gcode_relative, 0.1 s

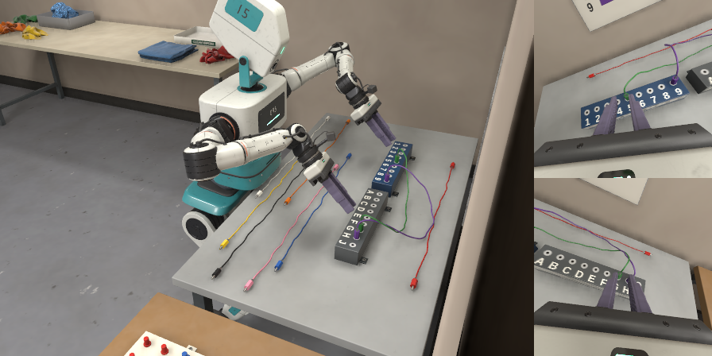R 508 -240 131, 70 -2 -72, 14 -98 17, 24. L 507 222 129, 67 1 -74, -14 -98 -15, 27. Base. Camera 817 -1352 923, -39 76 -52, 89 45 -2

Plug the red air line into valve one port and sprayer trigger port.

T1 G91 G1 X2.0 Y-1.3 Z7.4 A-2.4 B1.7 C2.2 S28.2
T2 G91 G1 X1.6 Y2.1 Z8.5 A2.6 B1.1 C-2.6 S26.6
